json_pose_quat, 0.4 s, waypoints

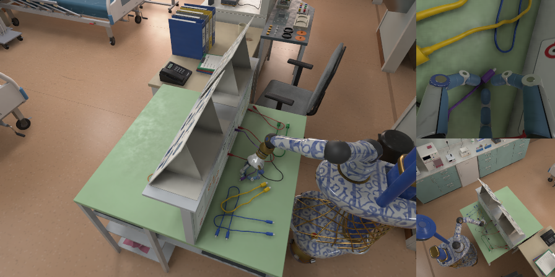R 591 185 16, 36 42 -83, 93 -24 28, 22, tips 0 -19 133, 16 10 132, -16 10 132. Base. Camera 532 962 1185, 21 -62 -75, -95 -32 0
{"arm": {"position": [0.591, 0.185, 0.016], "rotation": [0.046, -0.733, -0.616, -0.284], "gripper": 0.022, "thumb": [0.000, -0.019, 0.133], "index": [0.016, 0.010, 0.132], "middle": [-0.016, 0.010, 0.132]}, "base": [0.000, 0.000, 0.000]}

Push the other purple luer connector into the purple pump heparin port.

{"arm": {"position": [0.591, 0.185, 0.011], "index": [0.016, 0.009, 0.132], "middle": [-0.017, 0.010, 0.132]}}
